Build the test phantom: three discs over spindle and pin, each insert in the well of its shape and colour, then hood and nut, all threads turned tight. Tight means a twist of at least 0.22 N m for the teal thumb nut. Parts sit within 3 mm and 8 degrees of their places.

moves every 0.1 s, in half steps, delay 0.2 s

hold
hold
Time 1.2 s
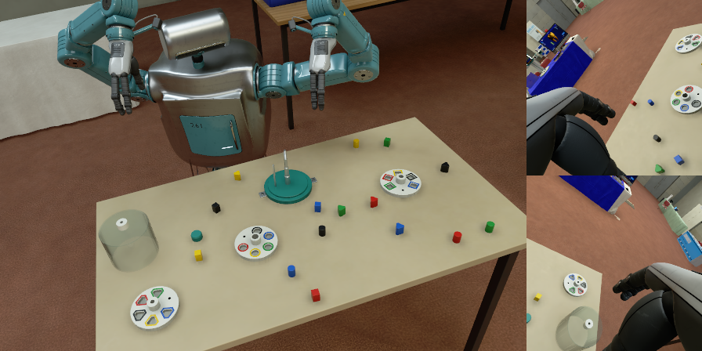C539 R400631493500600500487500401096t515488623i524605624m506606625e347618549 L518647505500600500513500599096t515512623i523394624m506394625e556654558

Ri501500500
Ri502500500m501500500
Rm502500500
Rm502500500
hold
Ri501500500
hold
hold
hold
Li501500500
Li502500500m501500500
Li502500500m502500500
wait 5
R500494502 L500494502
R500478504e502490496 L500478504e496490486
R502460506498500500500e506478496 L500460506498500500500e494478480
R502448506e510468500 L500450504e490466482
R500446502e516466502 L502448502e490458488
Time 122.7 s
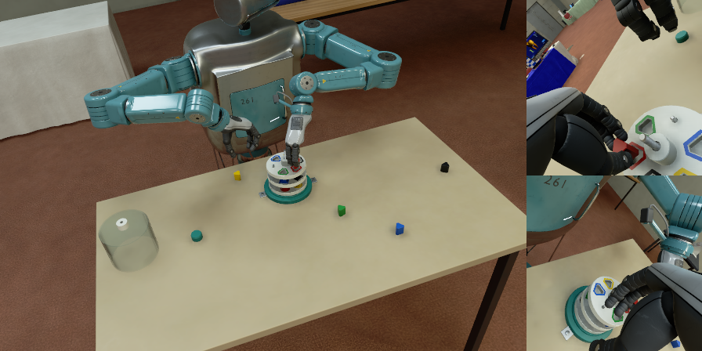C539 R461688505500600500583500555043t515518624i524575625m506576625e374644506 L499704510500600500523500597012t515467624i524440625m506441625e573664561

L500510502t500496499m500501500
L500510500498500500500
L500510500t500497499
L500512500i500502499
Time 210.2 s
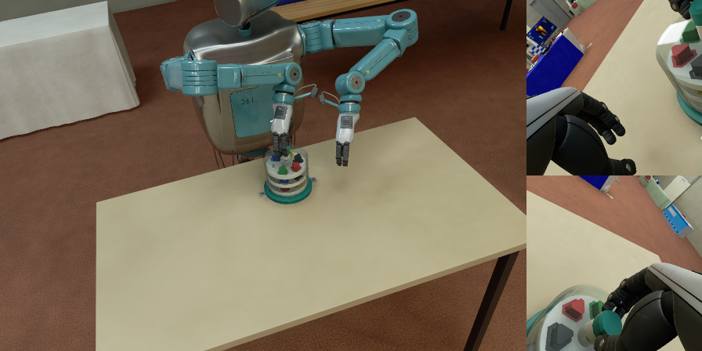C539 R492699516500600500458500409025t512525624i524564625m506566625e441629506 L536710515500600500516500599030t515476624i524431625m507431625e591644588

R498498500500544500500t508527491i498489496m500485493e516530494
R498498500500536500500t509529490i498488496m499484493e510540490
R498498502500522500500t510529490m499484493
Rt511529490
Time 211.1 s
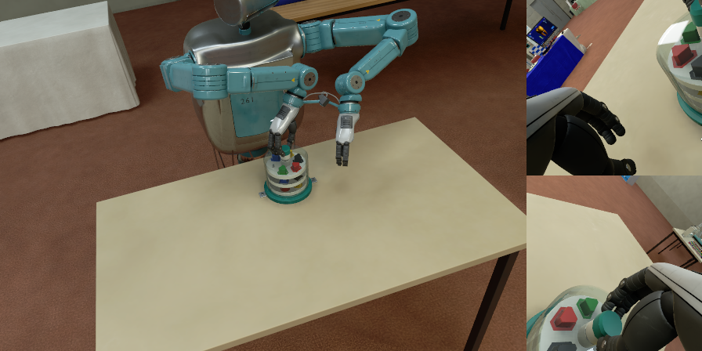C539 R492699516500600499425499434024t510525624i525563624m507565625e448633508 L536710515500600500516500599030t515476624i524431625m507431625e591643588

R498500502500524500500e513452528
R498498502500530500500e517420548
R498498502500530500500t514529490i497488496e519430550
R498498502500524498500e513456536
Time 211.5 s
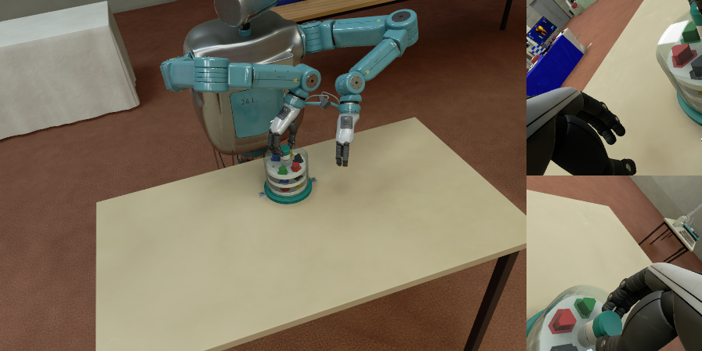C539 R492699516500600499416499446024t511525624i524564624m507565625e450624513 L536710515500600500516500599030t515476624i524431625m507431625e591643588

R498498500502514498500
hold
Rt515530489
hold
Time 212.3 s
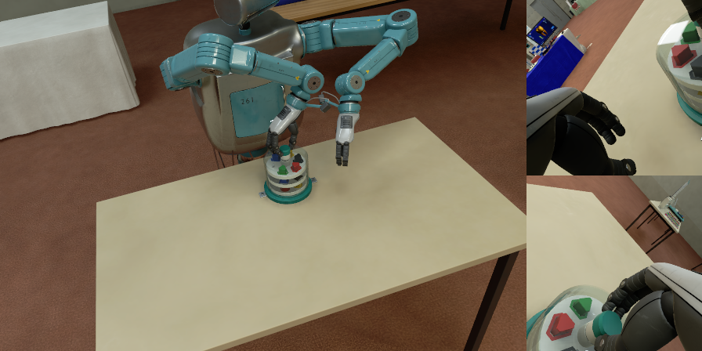C539 R492699516500600500411500455026t512524624i524564624m507566625e452619518 L536710515500600500516500599030t515476624i524431625m507431625e591643588

R500500500500496500500t500499500i500502500m500502500e496508492
R500500500500492500500t500499500i500502500m500502500e494512488
R500500500500486500500t501495500i500506500m500506500e492516484
R500500500500464500500t502495500i499508500m500507500e484522476
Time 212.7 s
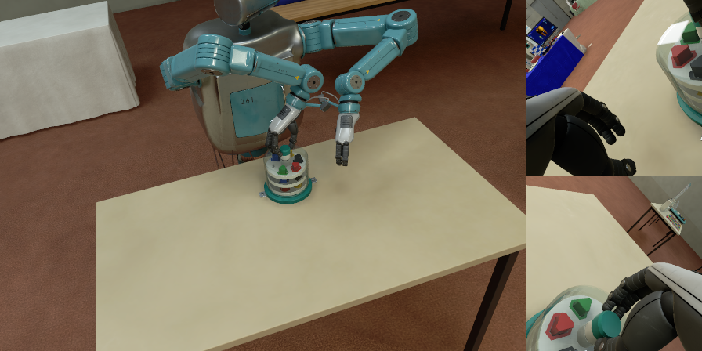C539 R492698516500600500412500452030t511522624i525567625m507568625e451620517 L536710515500600500516500599030t515476624i524431625m507431625e591643588

R500500500502442500500t503497500e475532466
R500500498500424500500t502500500
R502500498500416500500t502501500i500501501
R502500500500412500500
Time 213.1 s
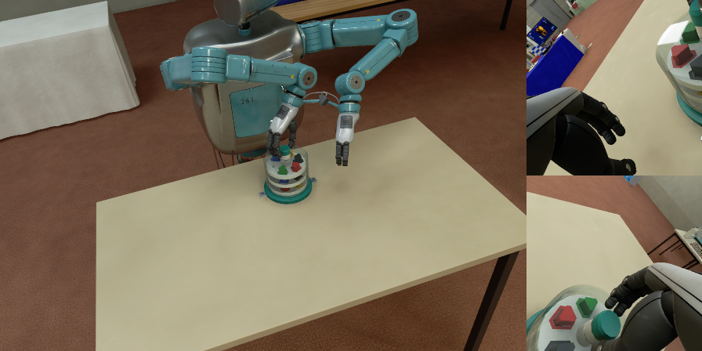C539 R492698516500600500436500423042t514518624i524575625m507575625e446625511 L536710515500600500516500599030t515476624i524431625m507431625e591644588

R500500500500412500500
R500500500500412500500
R500500500500414500500
R500500500500428500500
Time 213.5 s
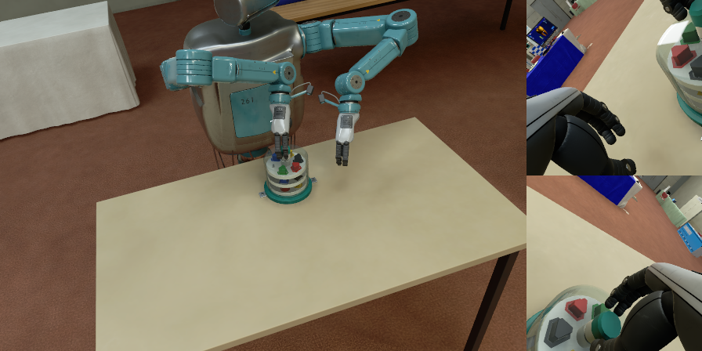C539 R492698516500600500488500401041t515519624i524575626m507575625e439623508 L536710515500600500516500599030t515476624i524431625m507431625e591643589

R500500500500446500500
R500500500502470500500
R500500500
hold
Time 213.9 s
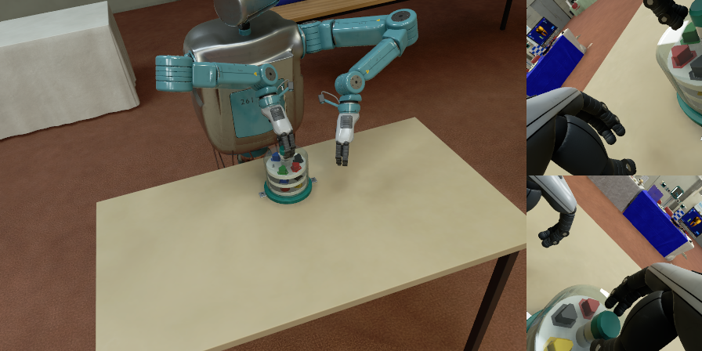C539 R492698516500600500536500407041t515519624i524575626m507575625e425623503 L536710515500600500516500599030t515476624i524431625m507431625e591643589

hold
Rt500505500i500494500m500495500
hold
Ri500493500m500495500
Rt500499500i500494500m500495500
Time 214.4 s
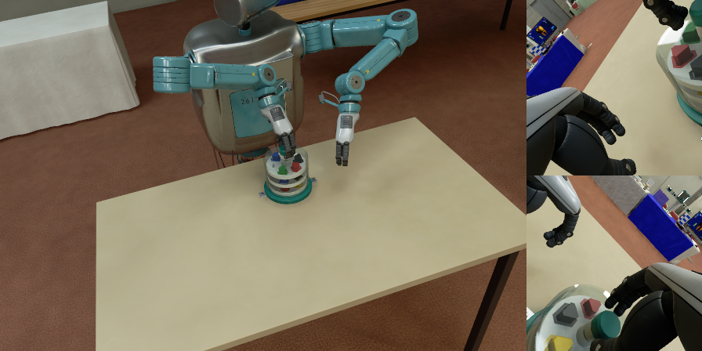C539 R492698516500600500536500407039t515520624i524573626m507574625e425623503 L536710515500600500516500599030t515476624i524431625m507431625e591643588

Rt500498500i500493500m500495500
Ri500496500m500495500
Ri500499499m500495500
R500500502500502500500t500501500i500497499m500499500
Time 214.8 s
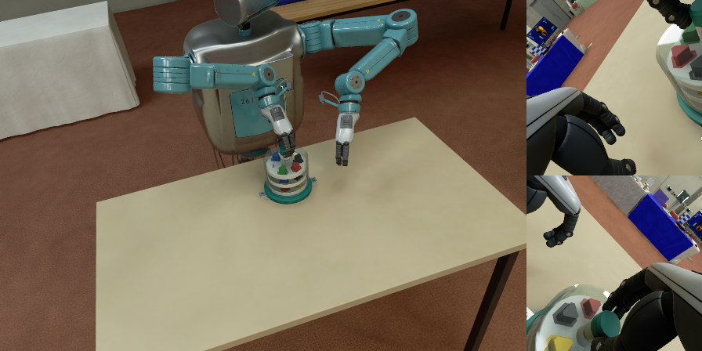C539 R492698516500600500536500407031t515520624i524565626m507566625e425623503 L536710515500600500516500599030t515476624i524431625m507431625e591643588

R500500502500514500500t501512498i499491498m500495498
R500500502500526500500t502524494i498485496m499490495
R500500502500536500500t503531490i497482494m499485493
R498500502500540500500
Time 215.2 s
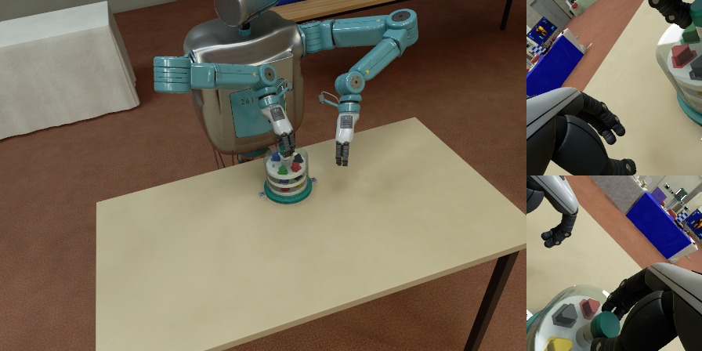C539 R492698516500600500532500405028t515521624i525564626m507565626e426623504 L536710515500600500516500599030t515476624i524431625m507431625e591643588

R498500502500542500500t505530490i496483494m499484493
R498500502500540500500t507530491i496483494
R498500502500536500500t510530491
R496500502500530500500
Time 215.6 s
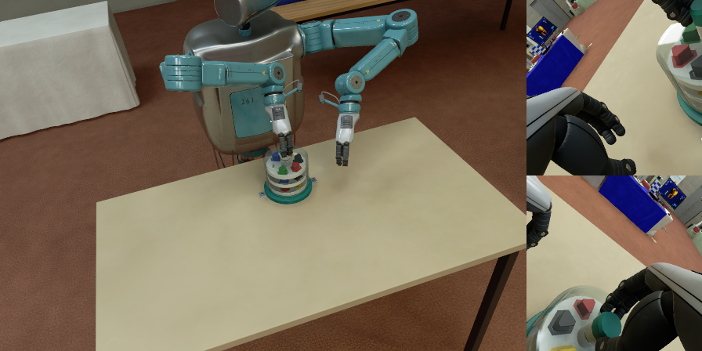C539 R493698516500600500502500400024t509524623i525562626m507565625e435624506 L536710515500600500516500599030t515476624i524431625m507431625e591643588

R496500502500518500500t514529491m499483493
hold
Rt516529490m499482492
hold
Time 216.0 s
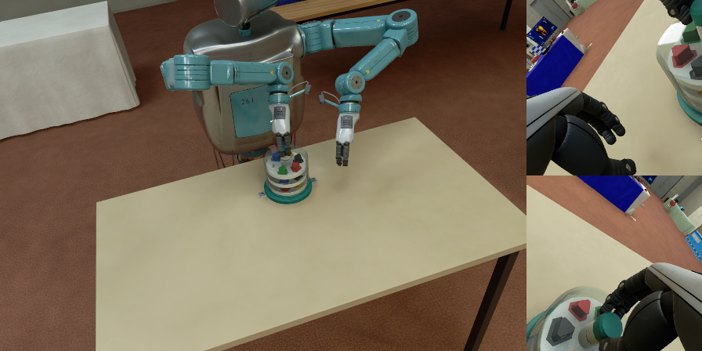C539 R493698516501600500486500401023t507525623i525560625m507565626e438625507 L536710515500600500516500599030t515476624i524431625m507431625e591643588

Rt514523494i496488496m499486495
R496500502500504502500t505508499i499496499m499495499e504494504
Rt500499500i500501500m499500500e504494504
Rt500499500m500501500
R496502500502502500500t500498500i499501500m500501500
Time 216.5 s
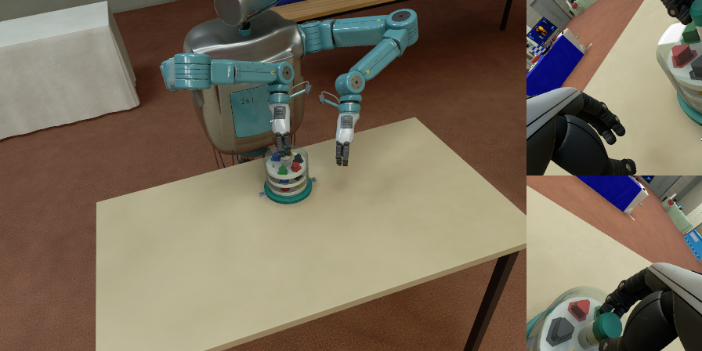C539 R493698516501600499485499401025t506524623i526562626m507567626e438624507 L536710515500600500516500599030t515476624i524431625m507431625e591643588

Rt500498499i499501499m500502499
R498498500t502495500i499506499m500505499
R498482502t505491501i499515499m500510499
R498464500500496500500t506494501i499516499
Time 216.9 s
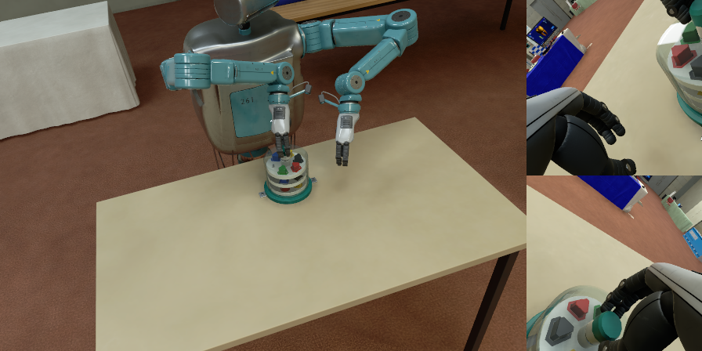C539 R492698516501600500484500401032t507521623i526566625m507569625e438624507 L536710515500600500516500599030t515476624i524431625m507431625e591643588

R488456496500484500500t505498501i499508500m499505500
R476458492500472500500t504501500i499501500
R464464487500464500500
R454472485500462502500i500498500
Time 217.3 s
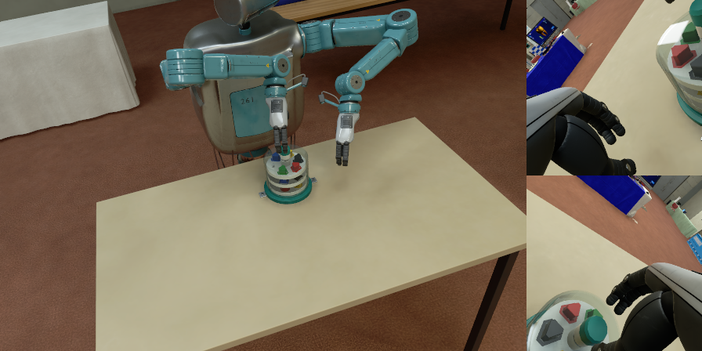C539 R490690515501600500495500400048t513516624i524579625m506578625e430620506 L536710515500600500516500599030t515476624i524431625m507431625e591643588

R450478485502462502500
R448482485500464500500e400500494
R448486485500464500500e396506498
R450490485500466502500e402512502
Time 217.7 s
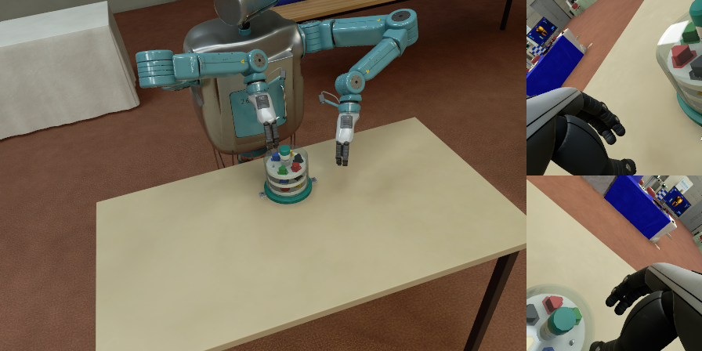C539 R480685512500600500522500403046t515516624i524577625m506578625e411619504 L536710515500600500516500599030t515476624i524431625m507431625e591643589

R462492487500472500500
R474496492500482500500
R488498496500490500500
hold
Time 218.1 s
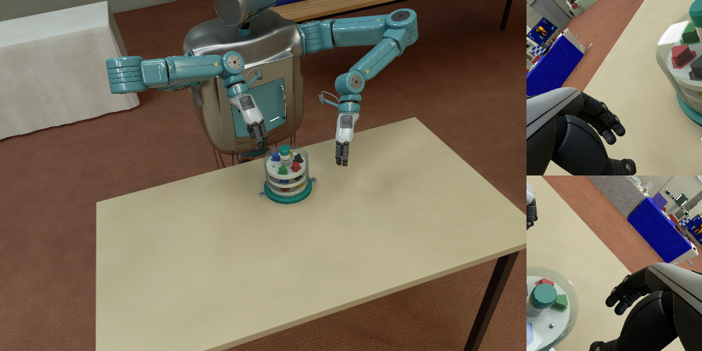C539 R472683510500600500541500409046t515516624i524577625m506578625e396621504 L536710515500600500516500599030t515476624i524431625m507431625e591643589

hold
hold
hold
hold
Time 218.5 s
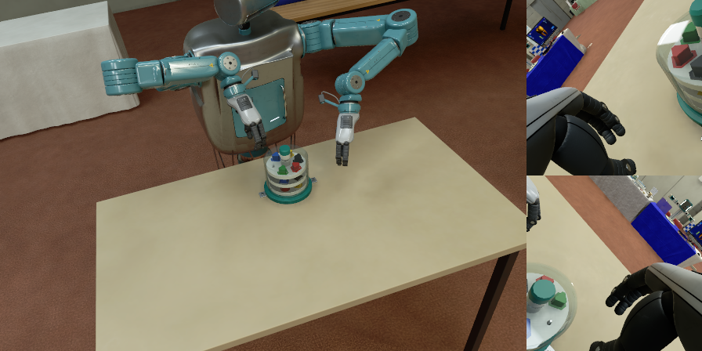C539 R471683510500600500543500410046t515516624i524577625m506578625e393622505 L536710515500600500516500599030t515476624i524431625m507431625e591643588

hold
hold
hold
hold
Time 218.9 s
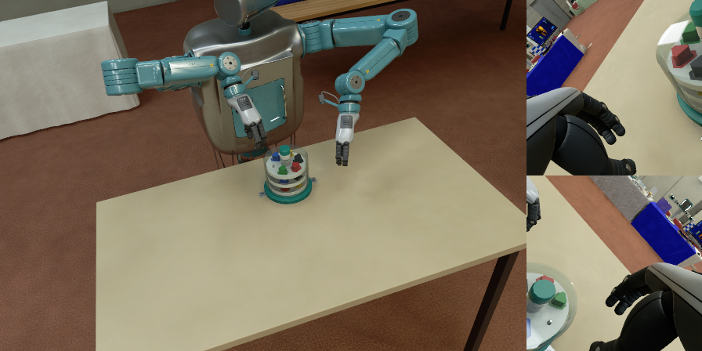C539 R471683510500600500543500410046t515516624i524577625m506578625e393622505 L536710515500600500516500599030t515476624i524431625m507431625e591643588

hold
hold
hold
hold
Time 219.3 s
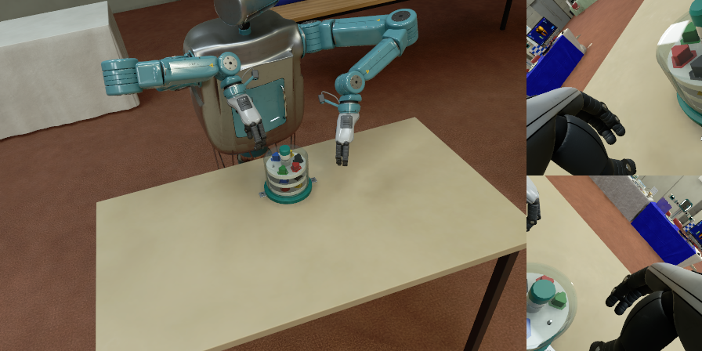C539 R471683510500600500543500410046t515516624i524577625m506578625e393622505 L536710515500600500516500599030t515476624i524431625m507431625e591643588

done
